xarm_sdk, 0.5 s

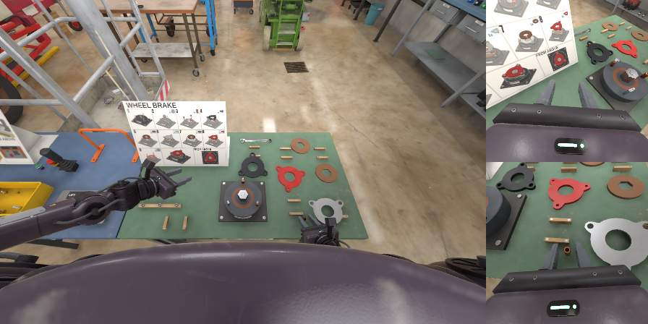R 291 -247 29, 73 12 -67, 16 -99 0, 32. L 430 228 137, 64 -50 -59, -62 -79 0, 46. Base. Head 0 57. Camera 123 0 707, 54 0 -84, 0 -100 0
right.set_servo_cartesian([290.7, -246.7, 29.0, -180.0, -47.8, 9.2])
right.set_gripper_position(246)
left.set_servo_cartesian([430.2, 228.1, 137.1, 180.0, -54.1, -38.1])
left.set_gripper_position(355)
base.move(0.0, 0.0, 0.0)
head.move(-0.1, 57.2)

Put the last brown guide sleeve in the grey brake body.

right.set_servo_cartesian([290.4, -247.1, 29.7, -179.9, -47.8, 9.2])
right.set_gripper_position(8)
left.set_servo_cartesian([430.3, 228.1, 137.1, 180.0, -54.1, -38.2])
base.move(-0.2, 0.1, 0.0)
